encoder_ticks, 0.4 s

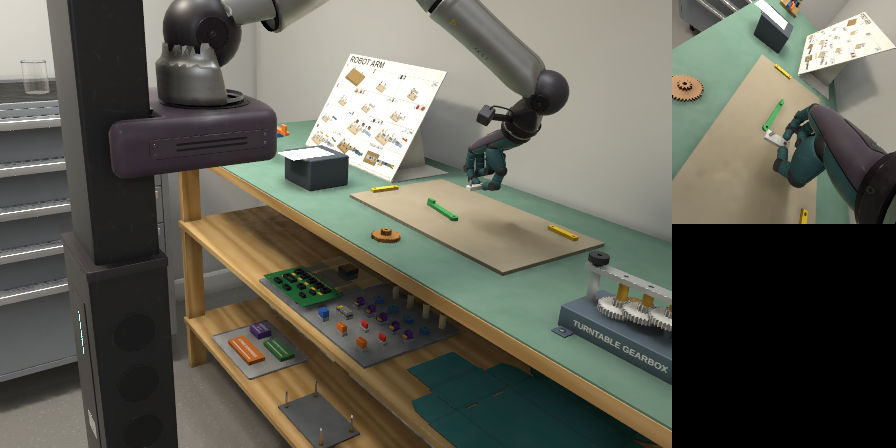R joints 7 68 -31 69 67 78 -140, 582 -123 937, 0 0 -100, 13 99 0, 3, tips 18 34 106, 18 59 108, 7 45 63, -10 42 57, -22 41 51. Torso joints 815. Base. Camera -322 -919 1301, 54 77 -36, 83 -56 4
2130,2824,1695,2837,2807,2935,453,3,18,34,106,18,59,108,7,45,63,-10,42,57,-22,41,51,815,0,0,2048

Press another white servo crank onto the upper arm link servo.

2035,2679,1669,2942,2776,2956,510,0,18,37,104,19,54,105,7,45,62,-10,43,56,-21,41,51,816,0,0,2048
